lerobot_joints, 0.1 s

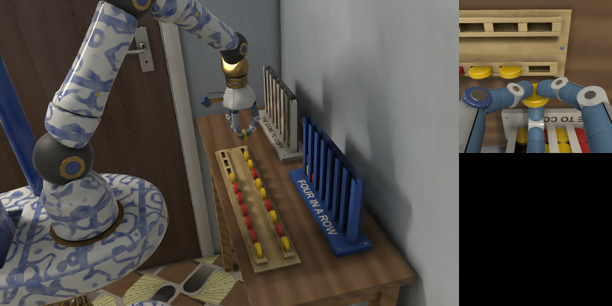R joints -26 32 8 99 -6 49 -23, 470 252 842, 2 0 -100, 50 86 1, 9, tips 0 -12 145, 11 4 143, -12 8 146. Torso joints 451. Base. Camera 287 -728 1425, 12 83 -54, 98 -20 -9
{"j1.pos": -25.9, "j2.pos": 32.2, "j3.pos": 7.7, "j4.pos": 98.8, "j5.pos": -5.9, "j6.pos": 48.6, "j7.pos": -23.4, "grip.pos": 6, "thumb_x.pos": 0.0, "thumb_y.pos": -11.6, "thumb_z.pos": 144.8, "index_x.pos": 10.6, "index_y.pos": 4.3, "index_z.pos": 143.5, "middle_x.pos": -12.3, "middle_y.pos": 8.0, "middle_z.pos": 145.9, "t1.pos": 450.9, "forward.pos": 0.0, "left.pos": 0.0, "turn_left.pos": 0.0}

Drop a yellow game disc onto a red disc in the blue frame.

{"j1.pos": -22.2, "j2.pos": 27.8, "j3.pos": 8.2, "j4.pos": 96.2, "j5.pos": -4.9, "j6.pos": 55.7, "j7.pos": -27.6, "grip.pos": 0, "thumb_x.pos": 0.0, "thumb_y.pos": -9.0, "thumb_z.pos": 143.7, "index_x.pos": 7.7, "index_y.pos": 5.4, "index_z.pos": 143.5, "middle_x.pos": -4.4, "middle_y.pos": 1.8, "middle_z.pos": 141.8, "t1.pos": 450.8, "forward.pos": 0.1, "left.pos": 0.0, "turn_left.pos": 0.0}
